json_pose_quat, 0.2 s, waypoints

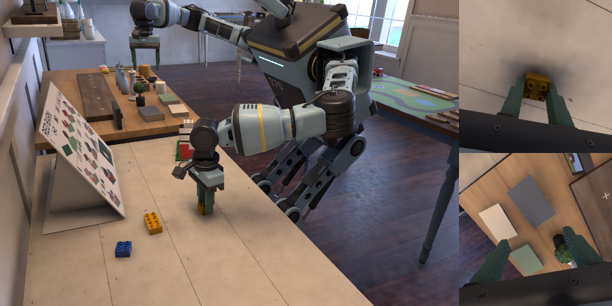R 565 -306 243, 1 0 -100, 95 -32 0, 77. L 577 379 18, 0 -1 -100, 13 -99 1, 30. Base. Camera 857 1115 561, -38 -81 -44, -91 41 3
{"right": {"position": [0.565, -0.306, 0.243], "rotation": [0.000, -0.813, -0.582, -0.004], "gripper": 0.077}, "left": {"position": [0.577, 0.379, 0.018], "rotation": [0.004, 0.998, 0.065, 0.001], "gripper": 0.030}, "base": [0.000, 0.000, 0.000]}

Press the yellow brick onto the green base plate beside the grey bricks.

{"left": {"position": [0.571, 0.370, 0.045], "rotation": [0.004, 0.998, 0.061, 0.001], "gripper": 0.000}}
